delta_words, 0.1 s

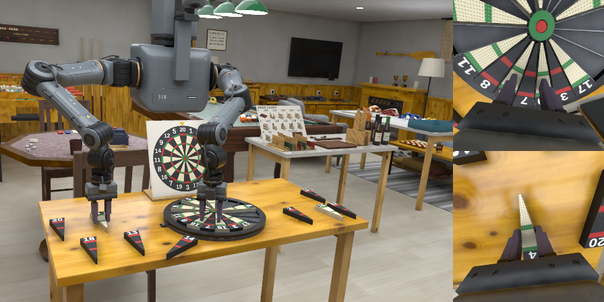R -381 564 1291, 0 100 -1, -86 0 -51, 31. L -15 541 1306, 1 100 2, 99 -1 -12, 47. Base. Camera 586, 2 23 97, 100 -7 0

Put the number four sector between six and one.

R up 6 close 4 L up 3 B500500500
